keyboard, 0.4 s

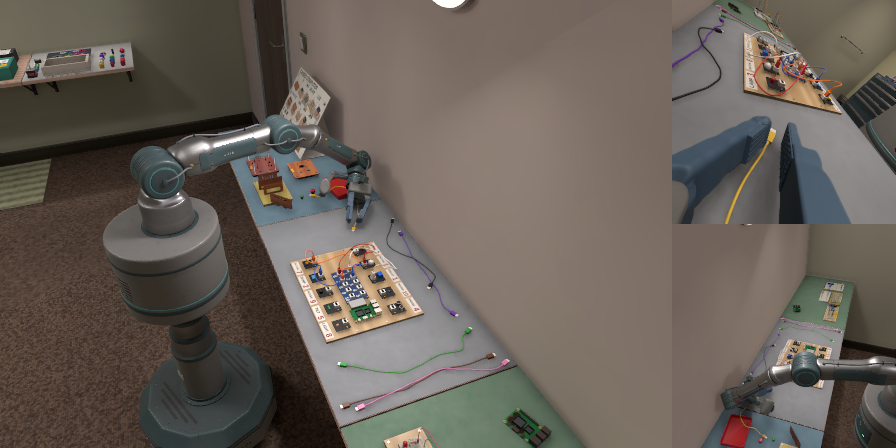R 26 1025 1455, -13 41 -90, -98 -21 5, 18. Base. Camera 1063, -2 58 81, 100 3 0

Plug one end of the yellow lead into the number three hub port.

> d1 f1 s8 z4
